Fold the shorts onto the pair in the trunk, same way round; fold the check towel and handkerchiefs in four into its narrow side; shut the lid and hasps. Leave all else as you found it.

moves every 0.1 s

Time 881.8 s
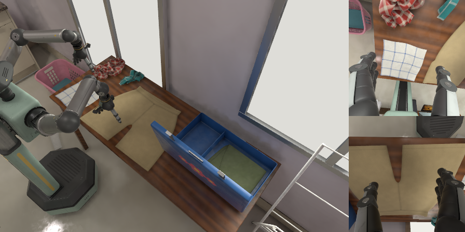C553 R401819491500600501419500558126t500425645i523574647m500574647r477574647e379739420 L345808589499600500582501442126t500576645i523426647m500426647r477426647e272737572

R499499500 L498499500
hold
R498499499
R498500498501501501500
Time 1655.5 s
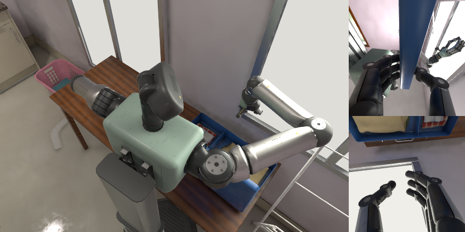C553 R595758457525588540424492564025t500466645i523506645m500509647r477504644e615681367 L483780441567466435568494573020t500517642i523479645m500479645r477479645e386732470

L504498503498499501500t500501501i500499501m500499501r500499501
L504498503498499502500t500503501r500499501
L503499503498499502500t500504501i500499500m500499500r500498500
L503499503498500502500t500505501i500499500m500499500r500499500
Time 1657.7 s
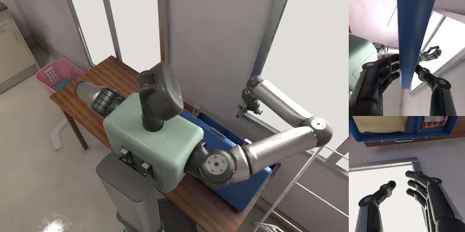C553 R595758457525588540424492564025t500466645i523506645m500509647r477504644e615681367 L496780456575467443565526571030t500524645i523477646m500477647r477477646e389739468

L512502512494500506500
L512504512493500506500
L512504512493500506500
L511505511494500506500i500499500
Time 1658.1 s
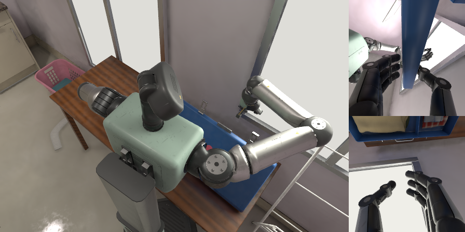C553 R595759457525588540424492564025t500466645i523506645m500509647r477504644e615681367 L501782462578468446563539567030t500525645i523478646m500478646r477477646e392742468

L511505511494499506500
L511505511494499506500t500499500
L511506511494500506500
L511507511494500506500
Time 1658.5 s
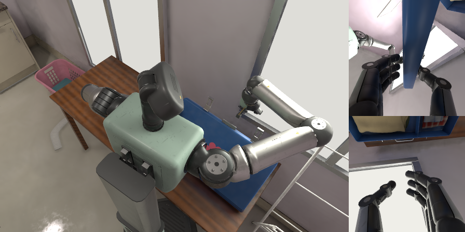C553 R595758457525588540424492564025t500466645i523506645m500509647r477504644e615681367 L507785467581470449558551563031t500526645i523477646m500478646r477477646e396745468

L510507511494500506500t500498500
L510507510494500506500
L510508510493499506500t500497500
L510509510493499506500
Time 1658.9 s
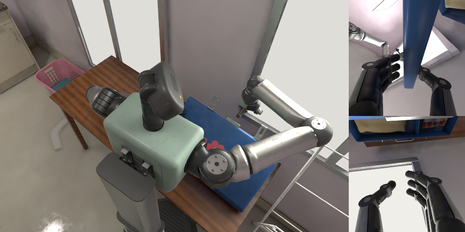C553 R595759457525588540424492564025t500466645i523506645m500509647r477504644e615681367 L512789473584473452553562558031t500526645i523477646m500478646r477477646e400749468

L509509509494500506500
L509509509494500506500t500496499
L509511510494500506500
L509511509494500506500
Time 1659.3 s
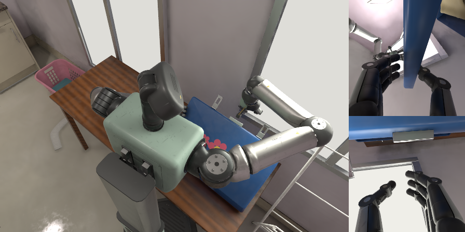C553 R595758457525588540424492564025t500466645i523506645m500509647r477504644e615681367 L516795478586476454547572551031t500526645i523477646m500478646r477477646e405751468

L508511508494500506500t500496499
L508511508494499506500t500495499
L507512508494499506500
L507512508494500506500
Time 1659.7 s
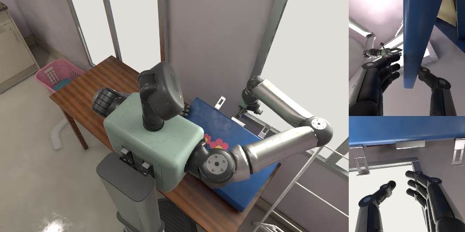C553 R595759457525588540424492564025t500466645i523506645m500509647r477504644e615681367 L520800482588479457540581543030t500525645i523477646m500478646r477477646e411754469

L507513507494500506500
L507513507494500506500
L506513507494500506500t500495498
L506514507494499506500
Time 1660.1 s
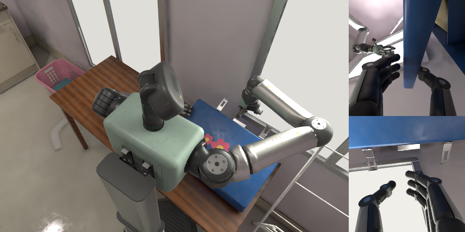C553 R596759457525588540424492564025t500466645i523506645m500509647r477504644e615681367 L523807486589483458533588535030t500525645i523477646m500478646r477477646e418756469

L505514506494499506500
L504513505494500506500
L504513504494500506500
L503512504495500505500
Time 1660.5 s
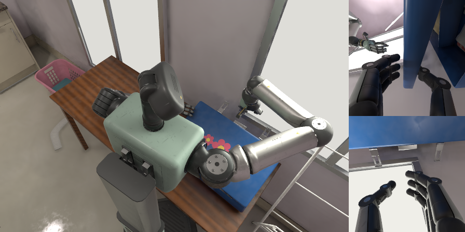C553 R596758457525588540424492564025t500466645i523506645m500509647r477504644e615681367 L526813488591487460526593527029t500525645i523477646m500478646r477477646e425758469

L502509503497500504500
L502507502498500504500
L500505501498500503500
L500502501498500502500
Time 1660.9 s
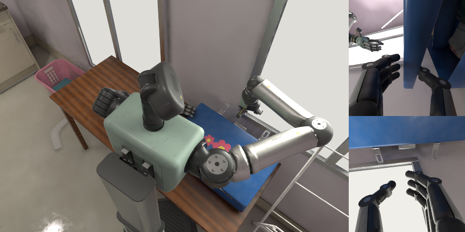C553 R596759457525588540424492564025t500466645i523506645m500509647r477504644e615681367 L527818490591490460520596521030t500525645i523477646m500478646r477477646e429758469

L500500500
Lt500495499
hold
hold
hold
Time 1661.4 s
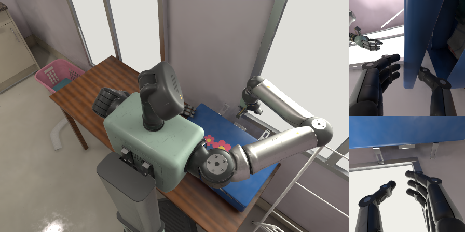C553 R596759457525588540424492564025t500466645i523506645m500509647r477504644e615681367 L528819490591490460519596520030t500525645i523477646m500478646r477477646e430759469

R499501499
R499504499e500506502 Le495503502
R499507498e500509501 L499497499e490505503
R499509498e500511501 Le489507503
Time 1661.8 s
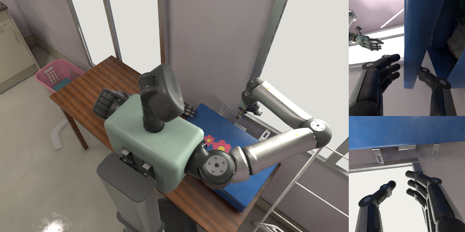C553 R596761457525588540424492564025t500466645i523506645m500509647r477504644e615683367 L528819490591491460519596520030t500525645i523477646m500478646r477477646e427760469

R499510499e500513501 Le490507503
R499513499e500515502 L499497499t500494499e489509503
R499515499e500517502 Le487510503
R499516499e500518501 Le487511503
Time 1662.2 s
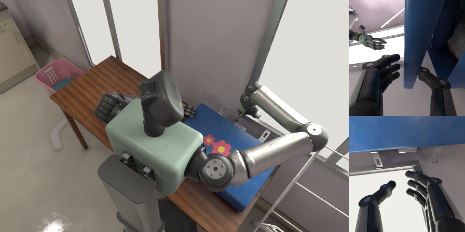C553 R595768457525588540424492564025t500466645i523506645m500509647r477504644e615689367 L528819490591491461519596520030t500525645i523477646m500478646r477477646e422764471

R499518498e500520501 L499497500e487512503
R499519498e500521501 Le487512503
R500520499e500522501 Le487513503
R500520499e500522501 Le488514503
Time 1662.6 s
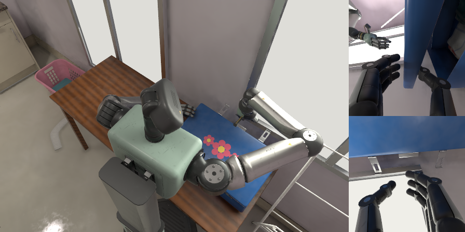C553 R596777457525588540424492564025t500466645i523506645m500509647r477504644e615698367 L528819490591491461518596520030t500525645i523477646m500478646r477477646e415770472

R499520499e500522501 Le488514502
R499520498e500522501 Le489514502
R499520498e500522501 Le490514502
R499519499e500521502 Lt500493498e491513502
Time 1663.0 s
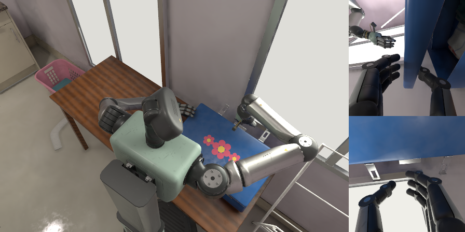C553 R595786457525588540424492564025t500466645i523506645m500509647r477504644e615707367 L528819490591491461518596520030t500525645i523477646m500478646r477477646e409776472

R499518499e500520502 Le492512502
R499517499e500519501 Le493512502
R500515499e500517501 Le494511501
R500513498e500515501 Le496510501
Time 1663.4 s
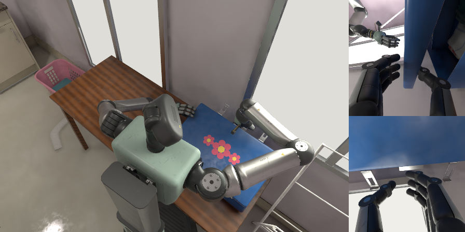C553 R596793457525588540424492564025t500466645i523506645m500509647r477504644e615715367 L528819490591491461518596520029t500525645i523477646m500478646r477477646e405781473

R499511498e500513501 Le497508501
R499509499e500511502 Le498506501
R499507499e500509502 L499499500e499505501
R499505499 Le500504501
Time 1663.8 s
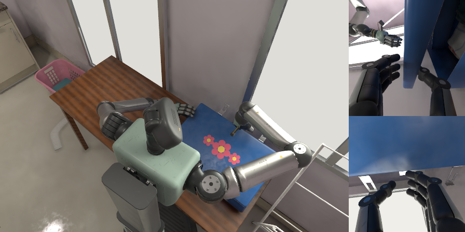C553 R595798457525588540424492564025t500466645i523506645m500509647r477504644e615720367 L528819490591491460519596520029t500525645i523477646m500478646r477477646e404785473

hold
hold
hold
hold
R499500501499500500500 Lt500494499
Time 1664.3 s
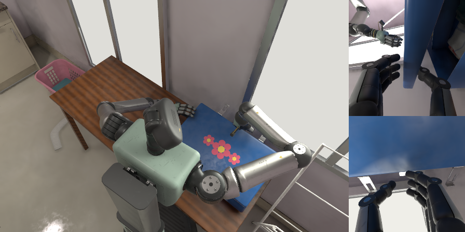C553 R595798457525588540424493564025t500466645i523506645m500509647r477504644e615721367 L528819490591491460519596520029t500524645i523477646m500478646r477477646e403785473

R498500503498501500500e495494511
R496499506497501500500e492489516
R495499509497501499500e490487519
R495499511496502500500e487486523
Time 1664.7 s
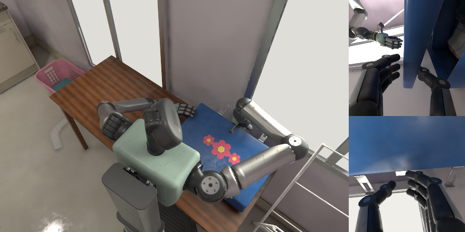C553 R594799460526590535425496566025t500466645i523506645m500509647r477504644e612716373 L528819490591490460519596520029t500524645i523477646m500478646r477477646e403785473

R495499512495502500500e484485526
R494499515493502499500e481488531
R494500515493503499500e478490533
R495501515493504500500e476488531
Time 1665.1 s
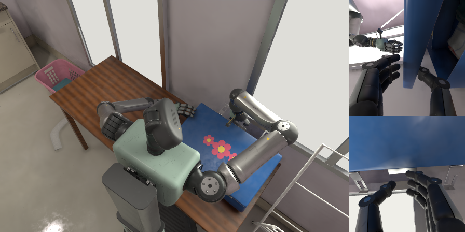C553 R592799466527593526427502569025t500466645i523506645m500509647r477504644e604710386 L528819490591490460519596520029t500524645i523477646m500478646r477477646e404785473

R495501513492503500500e474488530
R496501512492503499500e474492529 L499498499t500495498
R496501511493503499500e474496528
R497502510493503500500e475499526
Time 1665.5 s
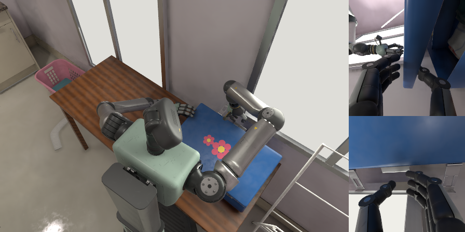C553 R590800472529595514431511571025t500466645i523506645m500509647r477504644e593706398 L528819490591490460519596520029t500525645i523477646m500478646r477477646e403785473

R499503509493502500500e476502524
R499506507496501499500e482504518 L499499499
R499509505e488504512
R500511502500501500500
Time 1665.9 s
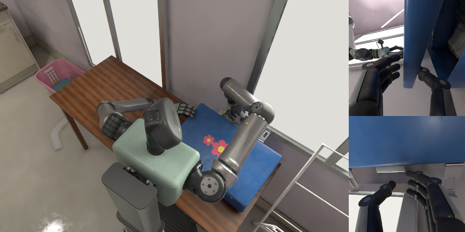C553 R590803476530595506432516572025t500466645i523506645m500509647r477504644e585707405 L528819490591490460519596520030t500525645i523477646m500478646r477477646e403785473

R500512501
R500511500
R500507500
R500503499
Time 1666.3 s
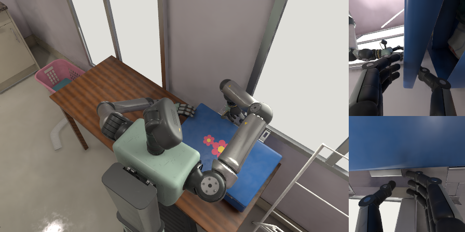C553 R590808477529595506433516572025t500466645i523506645m500509647r477504644e584710407 L528819490591490460519596520030t500525645i523477646m500478646r477477646e403785473

hold
hold
R500502499
R501505499
R502508499500499500500 Lt500494498
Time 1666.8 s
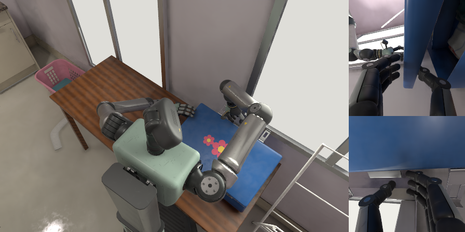C553 R590809477529595506433516572025t500466645i523506645m500509647r477504644e584711407 L528819490591490460519596520030t500525645i523477646m500478646r477477646e403785473

R504509498
R505509496
R507509494
R508508493
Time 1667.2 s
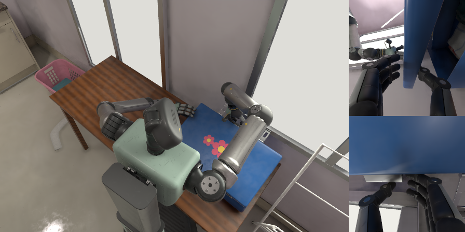C553 R592814477529595506432516572025t500466645i523506645m500509647r477504644e586713407 L528819490591490460519596520030t500525645i523477646m500478646r477477646e403785473

R508506492
R507503493
R505501495
R503500496
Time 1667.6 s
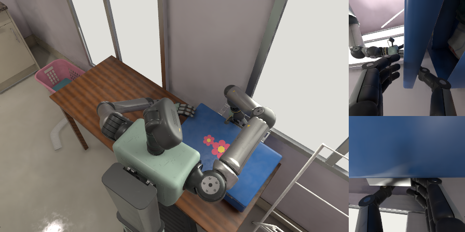C553 R596816474529595506432516572025t500466645i523506645m500509647r477504644e588714405 L528819490591490460519596520029t500525645i523477646m500478646r477477646e403785473

hold
Lt500494499
R499498499
hold
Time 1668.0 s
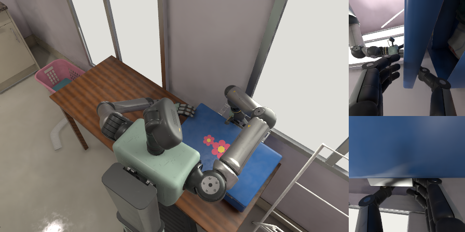C553 R596816474529595506432516572025t500466645i523506645m500509647r477504644e589714405 L528819490591490460519596520030t500525645i523477646m500478646r477477646e403785473

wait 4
R499498499
R499498498
R500497498
R500497498500501501500 Lt500493498
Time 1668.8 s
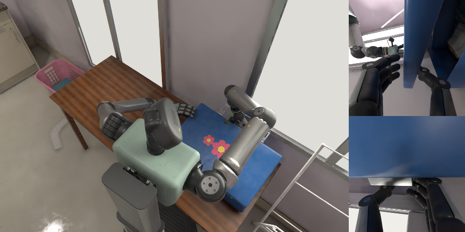C553 R596815474529595506432516572025t500466645i523506645m500509647r477504644e589714405 L528819490591490460519596520030t500525645i523477646m500478646r477477646e403785473

R500497498
R500497497500500500500
R499496498
R499497498
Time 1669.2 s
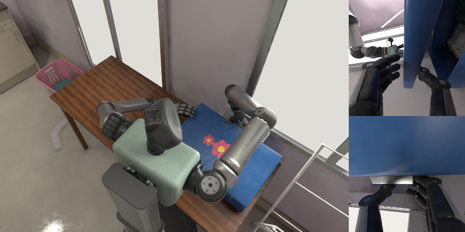C553 R596814474529596506433516572025t500466645i523506645m500509647r477504644e589713405 L528819490591490460519596520029t500525645i523477646m500478646r477477646e403785473

R499497498
R500497498
R500497498
R499497497
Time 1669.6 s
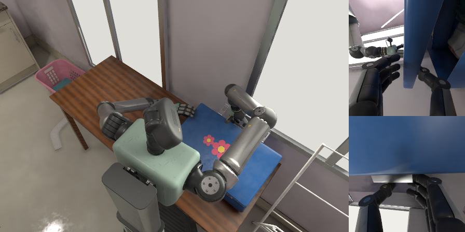C553 R596813474529596506433516572025t500466645i523506645m500509647r477504644e589713404 L528819490591490460519596520029t500525645i523477646m500478646r477477646e403785473

R499497497
R500497498
R500497498
hold
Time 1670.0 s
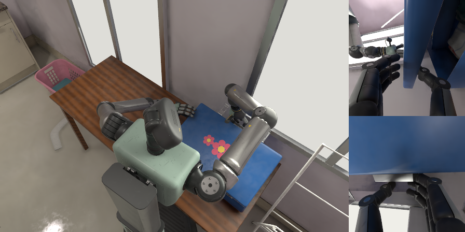C553 R595813474529596506433516572025t500466645i523506645m500509647r477504644e589712404 L528819490591490460519596520029t500525645i523477646m500478646r477477646e403785473

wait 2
R499499498 Lt500497498i500497500m500496500r500496500
R499498498 L499499499t500502498i500493500m500492500r500493500
R499497498 L499500499t500507498i500490500m500489500r500490500
Ri500499500 Lt500512499i500489500m500488500r500489500
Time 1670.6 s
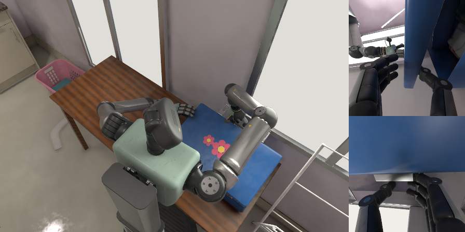C553 R595812473529596506433516572025t500466645i523508646m500509647r477504644e589712404 L528819490591490460519596520039t500528644i523471647m500471646r477471646e403785473

Ri500497500 L499501499t500512499m500492500
R500497498i500495499 L499502498t500510500
R500497498501500500500i500492497 Lt500505501
Ri500490495
